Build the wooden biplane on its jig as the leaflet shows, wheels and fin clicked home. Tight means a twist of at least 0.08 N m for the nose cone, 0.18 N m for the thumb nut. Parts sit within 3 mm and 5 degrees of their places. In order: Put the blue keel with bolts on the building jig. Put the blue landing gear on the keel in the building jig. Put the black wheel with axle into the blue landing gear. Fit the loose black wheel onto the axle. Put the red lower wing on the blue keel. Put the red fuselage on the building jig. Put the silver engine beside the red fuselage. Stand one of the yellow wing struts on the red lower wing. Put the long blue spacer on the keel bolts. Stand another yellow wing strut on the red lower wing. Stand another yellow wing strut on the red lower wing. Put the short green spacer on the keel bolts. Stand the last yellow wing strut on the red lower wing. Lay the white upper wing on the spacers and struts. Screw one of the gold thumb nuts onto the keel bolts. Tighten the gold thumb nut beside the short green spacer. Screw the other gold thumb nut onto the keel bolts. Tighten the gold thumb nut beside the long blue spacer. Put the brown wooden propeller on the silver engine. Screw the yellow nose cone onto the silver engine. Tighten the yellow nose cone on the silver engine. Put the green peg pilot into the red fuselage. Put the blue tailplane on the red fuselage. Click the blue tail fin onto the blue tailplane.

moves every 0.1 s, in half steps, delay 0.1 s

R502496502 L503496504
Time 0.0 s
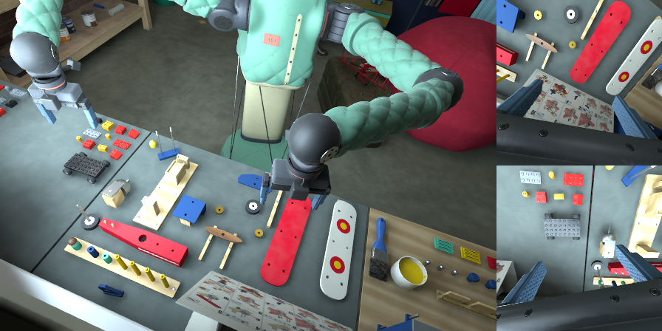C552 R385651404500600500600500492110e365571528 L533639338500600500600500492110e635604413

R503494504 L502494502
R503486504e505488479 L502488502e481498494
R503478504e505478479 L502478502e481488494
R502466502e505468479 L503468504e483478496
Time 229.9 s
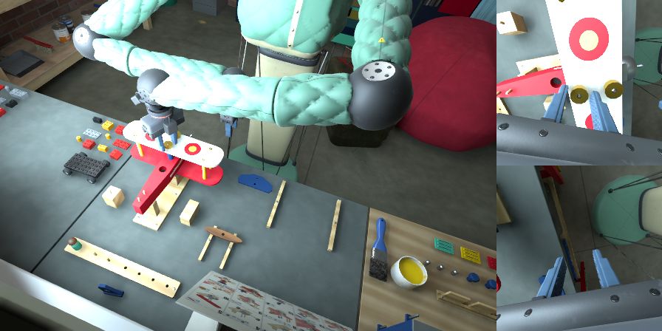C552 R498688444500600500535500594043e380629484 L450665401500600500569500572035e562572358

L503498501500384500500
L503498501500388500500
L501496502500388500500
L501496502498384501500e504530505
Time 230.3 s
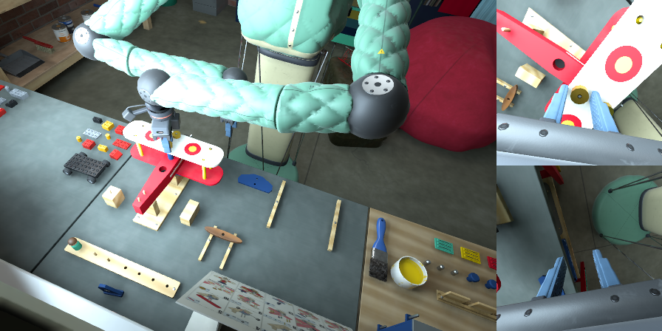C552 R498688444500600500535500594043e380629484 L450666401500600500485500599035e564578358

L503498503498384501500
L503496503500386500500
L503498501500384500500
L503498501500386500500e505534507
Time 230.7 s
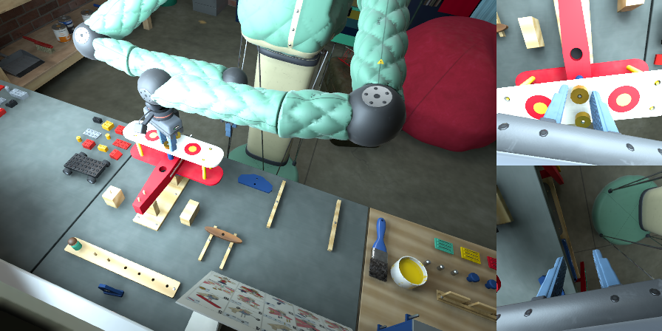C552 R498689444500600500535500594043e380629484 L450665401500600500417500556035e566584359

L503498501500388500500
L503496501500386500500
L503496501500386500500
L503498501500386500500
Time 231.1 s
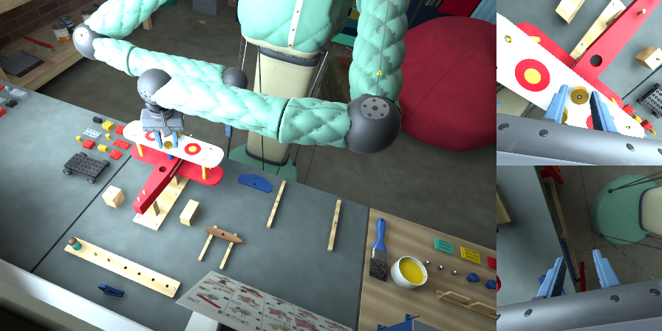C552 R498688444500600500535500594043e380629484 L450665401500600500402500479035e568590360

L503498501500394500500e502536510
L503498503500432500500
hold
L501496502500494500500
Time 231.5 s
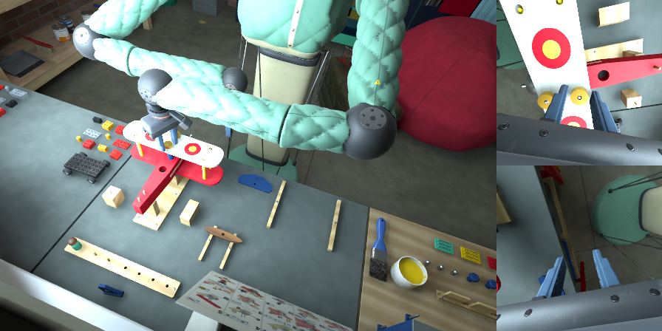C552 R498688444500600500535500594043e380629484 L450666401500600500431500427035e569597361

hold
hold
L503498501498516501465
L503498501498534501500
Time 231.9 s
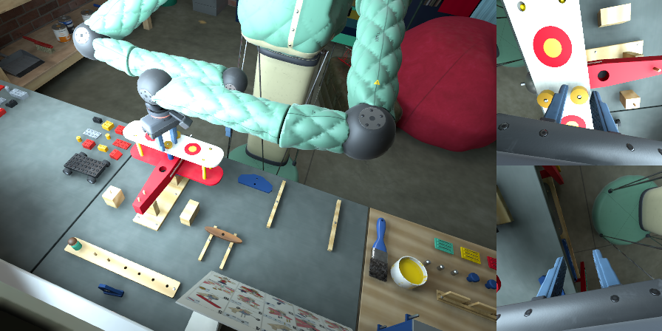C552 R498688444500600500535500594043e380629484 L450665401500600501432500427035e569597361

L503496501500566500500
L503496503500594500500
L503496503500610500500
L503496503500614500500e486462493
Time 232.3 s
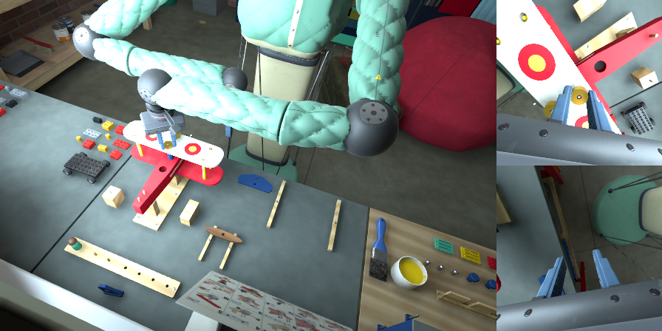C552 R498688444500600500535500594043e380629484 L450666401500600500405500470024e568593360

L503496503500614500500
L503496503500616500500
L505496502500616500500
L505496502500614500500
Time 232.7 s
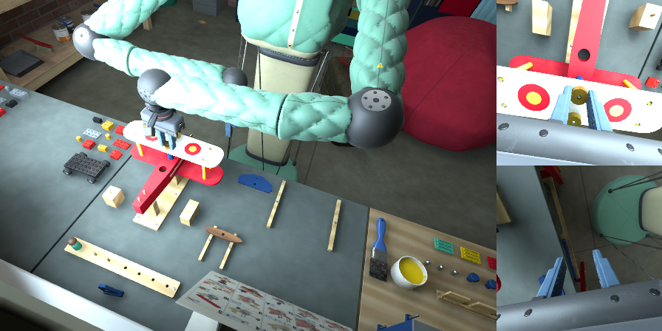C552 R498689444500600500535500594043e380629484 L450666401500600500412500548024e567586359

L505496502500614500500
L503496503500614500500e484468498
L503496501500614500500
L503496501500616500500
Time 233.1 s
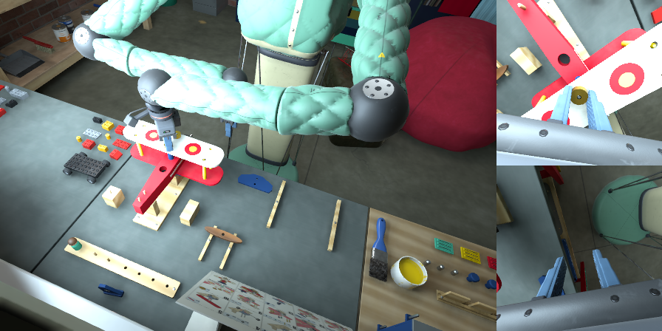C552 R498688444500600500535500594043e381629484 L450666401499600500474499597024e565579358

L503496501498614501500
L503496501500612500500
L503496501500612500500
L503496501500614500500
